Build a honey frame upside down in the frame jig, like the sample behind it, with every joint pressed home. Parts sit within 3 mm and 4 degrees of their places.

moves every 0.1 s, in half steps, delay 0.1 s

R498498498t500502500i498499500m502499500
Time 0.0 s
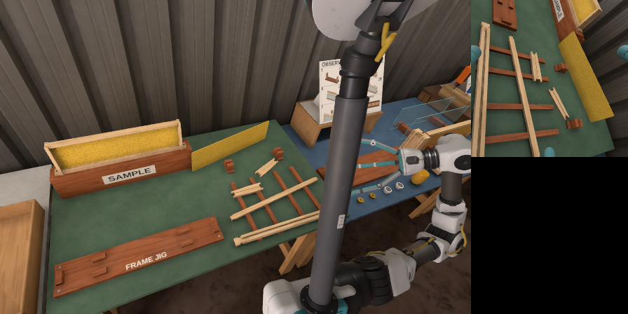C546 R608651390416550523514479597175t500404700i583548700m417548700e701694352

Rt500506500i494496501m506496501
Rt500518504i477487506m523487506
R497496496t500520504i476486506m524486506
Rt500519503i476486505m524486505
Rt500513500i476486502m524486502
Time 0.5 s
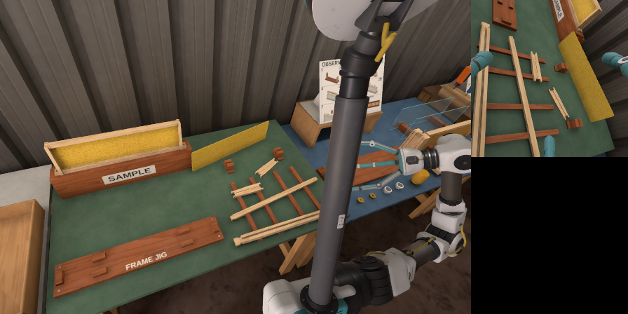C546 R608651390416550523514479597137t500421703i563536705m437536705e701694352

Rt500511500i476486501m524486501
Rt500510499i476486499m524486499
Rt500510498i476487497m523487497
Rt500509498i481489496m519489496
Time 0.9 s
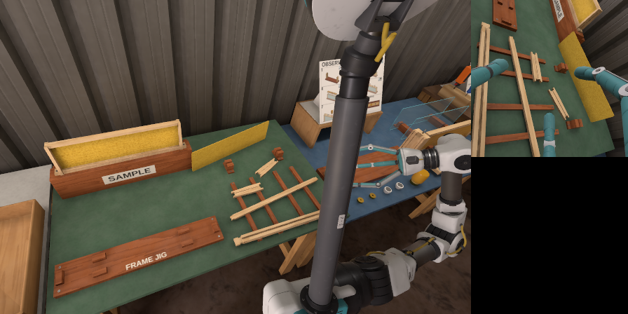C546 R608651390416550523514479597079t500438703i533519707m467519707e701694352

Rt500510497i486492495m514492495
Rt500508498i491495495m510495495
Ri495497497
hold
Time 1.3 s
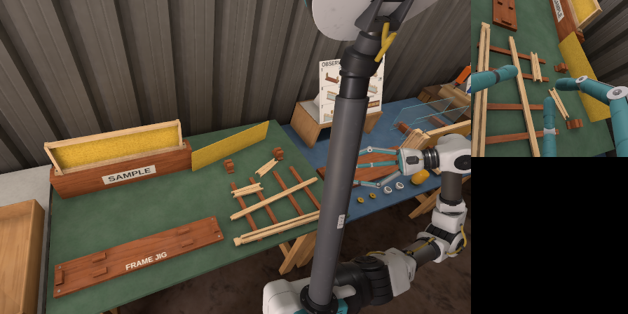C546 R608651390416550523514479597038t500451700i512507701m488507701e701694352

hold
hold
hold
R497496496
R497494494
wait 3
